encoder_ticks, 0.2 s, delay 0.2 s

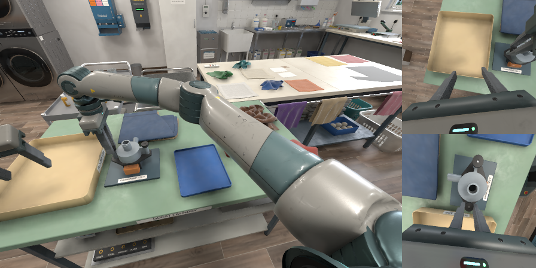R joints 89 -1 -81 63 -95 97 165, 683 84 128, 0 -1 -100, -98 20 0, 25. L joints 86 52 -68 124 -105 100 71, 592 272 209, 40 3 -91, 6 -100 0, 77. Torso joints 696. Base. Head -25 40. Camera 134 -34 571, 69 -33 -64, -43 -90 0
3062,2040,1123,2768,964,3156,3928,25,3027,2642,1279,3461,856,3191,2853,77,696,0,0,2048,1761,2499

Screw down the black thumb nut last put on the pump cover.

3061,2042,1122,2771,964,3156,3944,44,3028,2642,1279,3461,856,3191,2853,77,695,0,0,2048,1761,2499
